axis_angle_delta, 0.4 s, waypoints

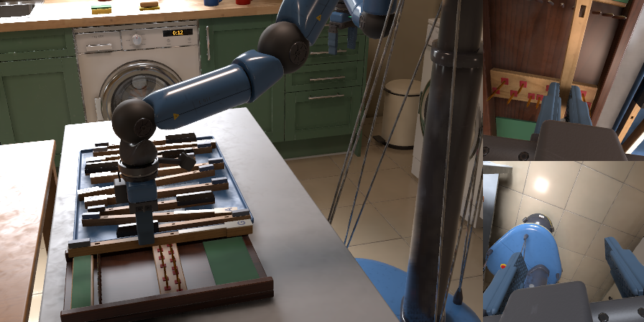R 221 -519 175, 0 0 -100, -48 -88 0, 94. L 417 618 93, 1 1 -100, 50 -86 0, 12. Base. Camera -27 1421 658, 28 -86 -42, -96 -29 -2

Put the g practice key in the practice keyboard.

right position: 0.0 0.0 0.0
left position: -0.1 0.4 -0.1; rotation: -0.42 0.90 -0.15 0.6; gripper: 0.0
